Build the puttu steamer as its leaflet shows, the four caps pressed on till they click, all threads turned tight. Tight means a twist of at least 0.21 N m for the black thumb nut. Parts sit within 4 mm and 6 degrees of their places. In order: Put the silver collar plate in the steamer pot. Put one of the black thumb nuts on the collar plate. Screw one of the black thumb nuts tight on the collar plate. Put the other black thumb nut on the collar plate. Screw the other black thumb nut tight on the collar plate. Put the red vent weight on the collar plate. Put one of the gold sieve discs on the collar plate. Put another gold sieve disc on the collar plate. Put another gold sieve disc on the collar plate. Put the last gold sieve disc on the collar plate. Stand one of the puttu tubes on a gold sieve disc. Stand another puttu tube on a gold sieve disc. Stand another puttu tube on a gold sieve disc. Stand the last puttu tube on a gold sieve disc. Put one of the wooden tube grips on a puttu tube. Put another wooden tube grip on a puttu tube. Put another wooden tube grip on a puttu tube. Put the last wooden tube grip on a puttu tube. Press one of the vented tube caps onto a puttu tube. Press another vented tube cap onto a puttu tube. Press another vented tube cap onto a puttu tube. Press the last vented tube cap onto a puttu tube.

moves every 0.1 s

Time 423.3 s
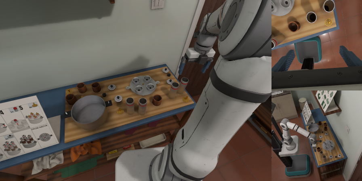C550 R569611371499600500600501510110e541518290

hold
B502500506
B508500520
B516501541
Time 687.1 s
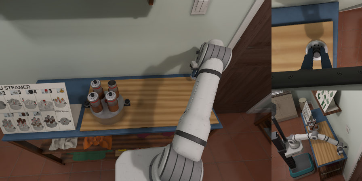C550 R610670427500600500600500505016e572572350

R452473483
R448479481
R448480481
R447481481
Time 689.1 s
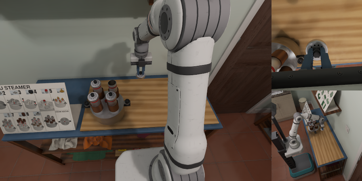C550 R506630389500600500600500505016e523525310

R447481481
R447481481
R448482481
R448484482
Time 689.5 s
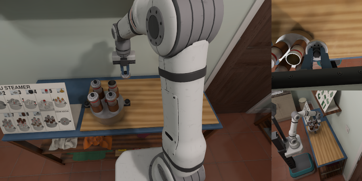C550 R482621380500600500600500505016e517523304

R451488483
R463498487
R478507491
R491508496
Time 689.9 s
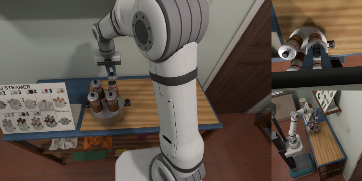C550 R467619375500600500600500506016e511524303

R497503499
R500500500501500500500
hold
hold
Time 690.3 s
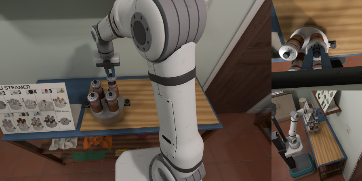C550 R466621374500600500600500505016e511524303

R500506493
R500511487
R500512488
R501509495
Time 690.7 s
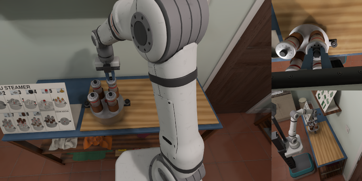C550 R466624371500600500600500505016e511523302

R501509500499500500500
R500510501
R500508500
R500506500
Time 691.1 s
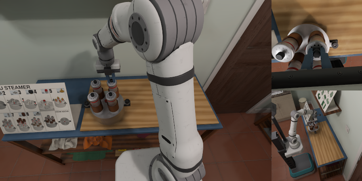C550 R466627370500600499600500505016e510524303

hold
hold
R500505500
R500508500
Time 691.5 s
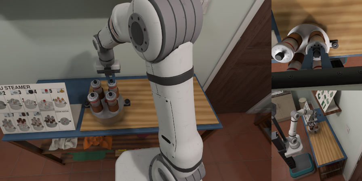C550 R466628371500600500600500505016e510524304

R500511500
R500514500
R500516500
R500517500
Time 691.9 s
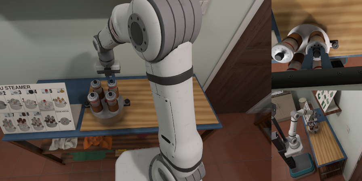C550 R465629371499600500600501505017e509525305

hold
hold
R500510500
R500504500
R500501500
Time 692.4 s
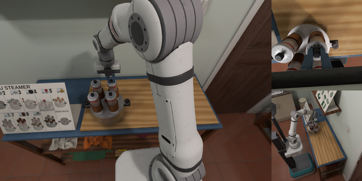C550 R466628371500600500600500505017e510524304

R500498499
R500497499
hold
hold
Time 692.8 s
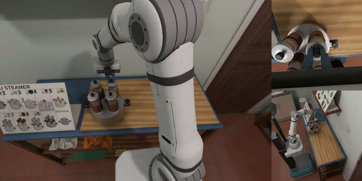C550 R466628370500600500600500505016e510524303

hold
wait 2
R500502500
R500503500500500500516
R500503500
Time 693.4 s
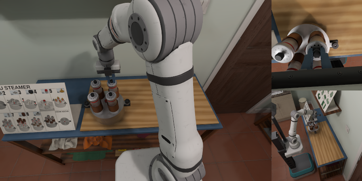C550 R466628370500600500600500505016e510524303

hold
hold
hold
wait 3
R500489500
